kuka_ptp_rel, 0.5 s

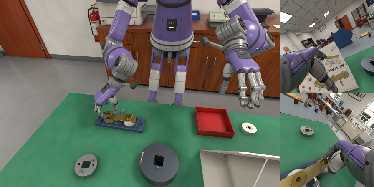R joints 49 21 -36 94 -5 -100 81, 524 -211 61, 0 -1 -100, 60 -80 1, 20, tips 16 29 124, 24 62 125, 7 64 125, -10 40 64. L joints 42 42 -27 127 3 -78 57, 531 218 227, 42 2 -91, -88 -22 -42, 96, tips 15 12 123, 21 -106 124, 4 -106 125, -13 -107 122. Torso joints 467. Base. Camera 912 40 534, -74 -20 -65, -22 97 -5

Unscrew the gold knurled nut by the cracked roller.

R: PTP_REL {A1 0.33, A2 21.02, A3 -5.27, A4 3.84, A5 36.03, A6 39.04, A7 -48.83}
R: GRIP(3.7)
R: SET_thumb({thumb_x -1.0, thumb_y 4.5, thumb_z -2.2})
R: SET_index({index_x -0.6, index_y -3.1, index_z -1.1})
R: SET_middle({middle_x -0.1, middle_y -3.5, middle_z -1.9})
R: SET_ring({ring_x 0.0, ring_y 1.1, ring_z -5.0})
L: PTP_REL {A1 -0.24, A2 0.07, A3 0.02, A4 -0.27, A5 0.01, A6 0.38, A7 0.07}
SET_torso({t1 0.9})
